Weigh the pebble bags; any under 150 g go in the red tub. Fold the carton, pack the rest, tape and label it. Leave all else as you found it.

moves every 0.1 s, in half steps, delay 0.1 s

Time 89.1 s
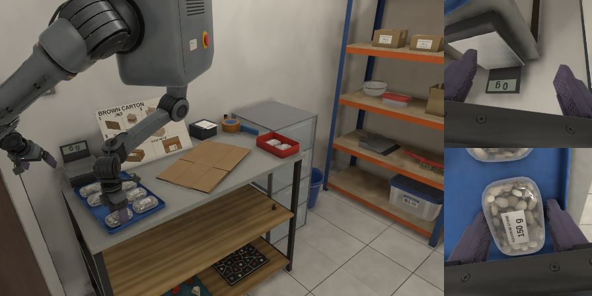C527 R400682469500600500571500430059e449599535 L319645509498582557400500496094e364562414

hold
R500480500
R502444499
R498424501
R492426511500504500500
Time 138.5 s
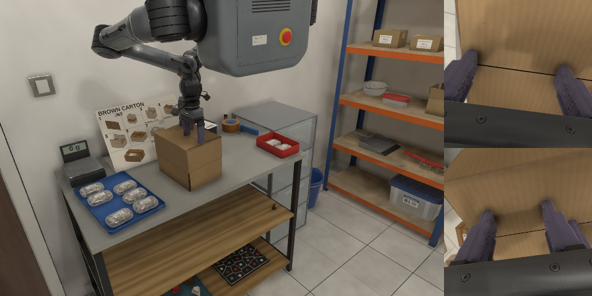C527 R455634568483597486564500423057e519520604 L466635539500600500437500577094e402535523

R544448541503490501500
R561458566511474499500
R568488580517460498500e559474529
R572506589519454498500e575510535
R576512592520452499500e585528534
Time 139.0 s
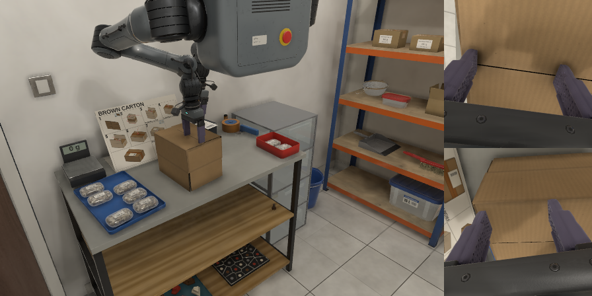C527 R467627581485598491577506436070e531511611 L466635539500600500437500577094e402535523

R577514594520450499500e582520527
R575514595520448499500e579516522
R571516592520450499500e581522516 Le499504498
R570520590521452498500e583526511
R568526594521454498500e579524506
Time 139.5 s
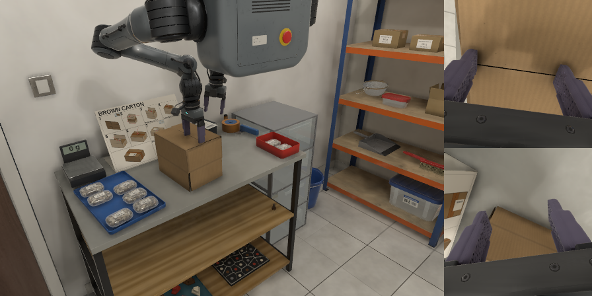C527 R488631607488599503597513480070e555517618 L466635539500600500437500577094e401535523

R567530592519454498500e570520502
R563534589517454498500e564522498
R561540590518456500500e562530495
R561546588518458500500e552534493
R558548588517460498500e548534490
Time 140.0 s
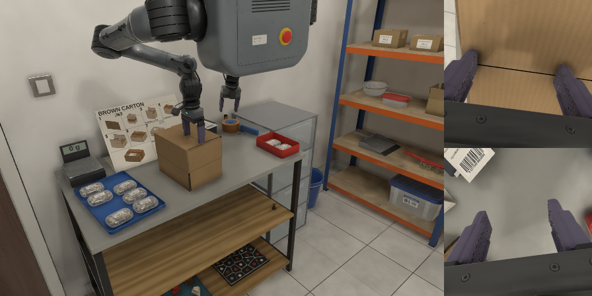C527 R506640633485598514596511526070e574524618 L466635539500600500437500577094e402535523

R556552588517460498500e537540489
R555556587518460500500e530540488
R554556585518460500500e514536489
R552552579515462499500e507540488
R529530550509476500500e505530491
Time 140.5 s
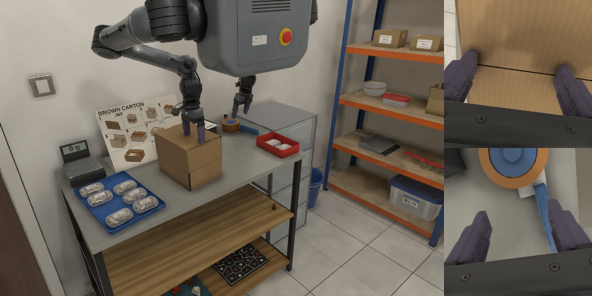C527 R522654658479595523579503561070e583534615 L466635539500600500437500577094e402535523

R509510514
hold
hold
hold
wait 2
R499502498
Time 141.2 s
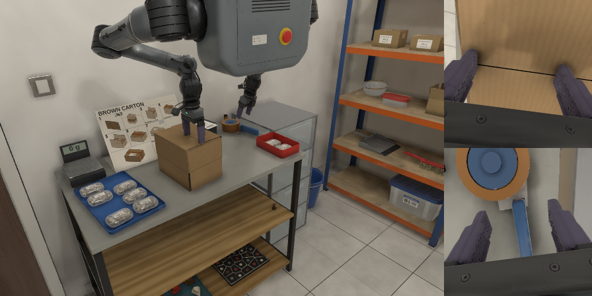C527 R526658664477594524572500569070e583538614 L466635539500600500437500577094e402535523

hold
hold
hold
R499540498500500500484
R496578497
R495580494
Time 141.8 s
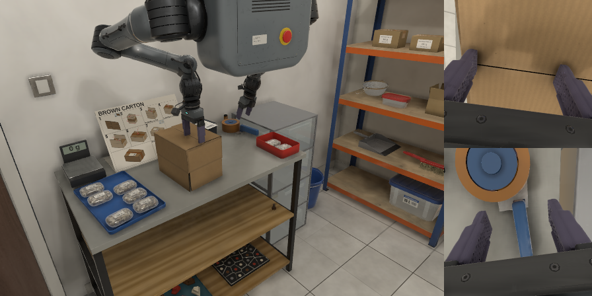C527 R526662664477594524572500569070e581541614 L467635539500600500437500577094e402535523

R498564496
R502556499
R502548499
R500528500
R500508500502502499500
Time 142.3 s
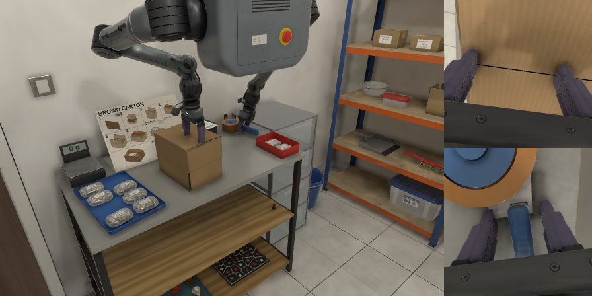C527 R525680663476594524572500569054e571555609 L466635539500600500437500577094e402535523

hold
R502500499
hold
hold
R503500501
hold
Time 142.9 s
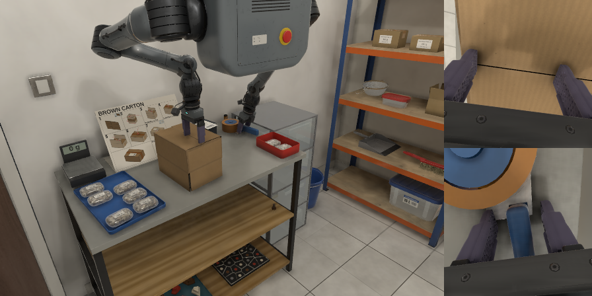C527 R525681663477594525573500569054e570556608 L466635539500600500437500577094e402535523

R503502501
hold
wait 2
R500500500500500500460
R500500500500500500460
R502500499500500500460
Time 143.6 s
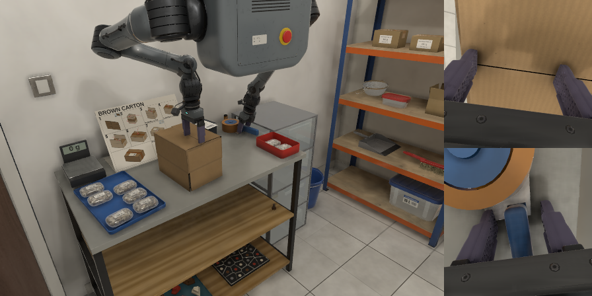C527 R525681664477594525573500569054e570556608 L466635539500600500437500577094e402535523

hold
R500500500500500500460
R500500500500500500463
hold
hold
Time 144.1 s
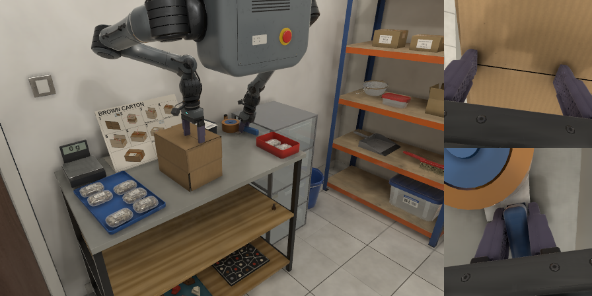C527 R525681664477594525573500569026e570556608 L466635539500600500437500577094e402535523

R504484494491500500500
R509458487476500496500
R522440476464504495500
R533436462459508502500
R546436444457512508500
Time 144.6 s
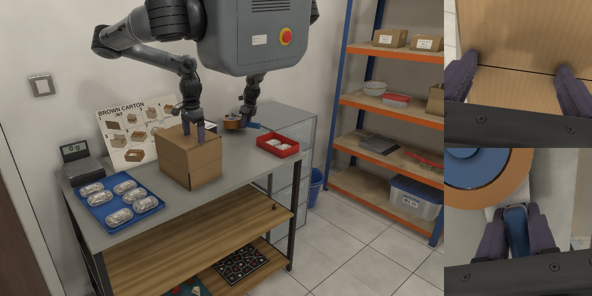C527 R529672659480598506574511566026e572550611 L466635539500600500437500577094e402535523

R555438434457516512500
R548432430456518515500
R532418429454522516500
R512404432455524517500e568454494
R495396436458524518500
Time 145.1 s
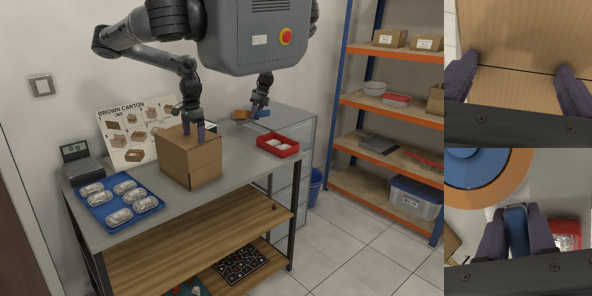C527 R540652640467590470580543541026e590539612 L466635539500600500437500577094e401535523

R476398436463526516500
R457408439468526511500
R436420442474524510500
R417432447481524507500
R408440447487524504500
